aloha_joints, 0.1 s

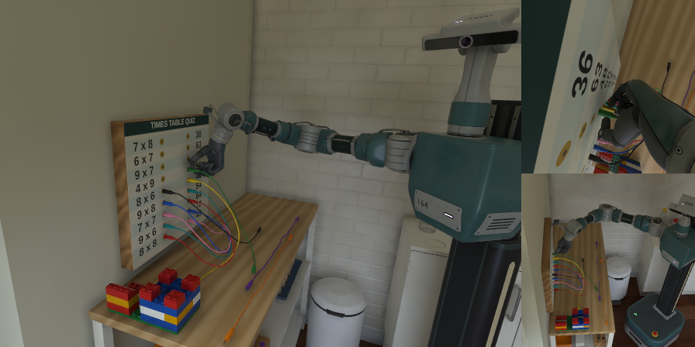R joints 84 64 -69 84 -112 87 -19, 645 -419 254, 77 22 -60, -39 -59 -71, 11, tips 17 29 107, 18 65 108, 6 43 74, -10 40 65, -21 39 59. Torso joints 592. Base. Camera 667 543 511, -24 -93 -26, -97 24 5
[1.464, 1.118, -1.206, 1.461, -1.953, 1.513, -0.333, 0.11, 0.017, 0.029, 0.107, 0.018, 0.065, 0.108, 0.006, 0.043, 0.074, -0.010, 0.040, 0.065, -0.021, 0.039, 0.059, 0.592, 0.000, 0.000, 0.000]

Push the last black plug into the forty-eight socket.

[1.477, 1.146, -1.194, 1.493, -1.934, 1.546, -0.326, 0.12, 0.017, 0.028, 0.107, 0.018, 0.065, 0.108, 0.006, 0.043, 0.074, -0.010, 0.040, 0.065, -0.021, 0.039, 0.059, 0.592, 0.000, 0.000, 0.000]
